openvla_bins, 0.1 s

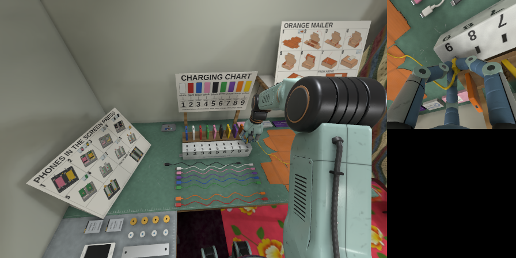R 307 63 768, 5 69 72, -57 -57 59, 2, tips 0 -4 145, 14 8 143, -5 4 145. Base. Camera 695, 0 -71 -71

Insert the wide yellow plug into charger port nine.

128 128 128 128 124 124 43 128 128 128 128 128 128 128 128 128 128 128 128
